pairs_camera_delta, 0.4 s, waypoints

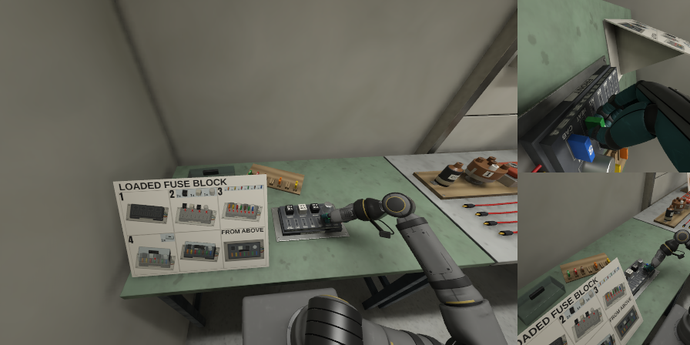R 251 164 622, -9 29 95, -99 9 -13, 2, tips 13 33 104, 19 48 105, 4 47 105. Base. Camera 592, 0 -76 -65

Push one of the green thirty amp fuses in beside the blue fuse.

position x=+0 y=+10 z=+9 rotation rx=-0.2 ry=+0.0 rz=-0.1 grip=-2 thumb thumb_x=+5 thumb_y=+34 thumb_z=-20 index index_x=-3 index_y=-22 index_z=-12 middle middle_x=+0 middle_y=-12 middle_z=-6 | base forward=+0 left=+0 turn_left=+0.0
